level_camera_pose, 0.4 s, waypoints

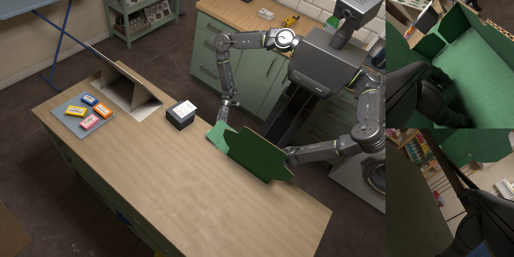R 295 1131 857, -28 89 -37, -8 -40 -91, 81, tips 13 -31 89, 18 110 90, 4 110 91, -11 111 87, -26 105 70. L 463 1063 575, -3 100 -4, 89 1 -45, 58, tips 13 -3 105, 17 -73 105, 3 -74 105, -11 -75 102, -24 -77 91. Base. Camera 1918, 9 81 58, 99 -12 0
R574783464472589463492460409081t500500500i500500500m500500500r500500500l500500500 L616766394497600496589501455058t500500500i500500500m500500500r500500500l500500500 B500500500

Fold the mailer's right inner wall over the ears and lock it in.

R573778464472589463492460409081t500511509i500487509m499488509r500489509l502489511 L616768393498600496589500455056t500497500i500499500
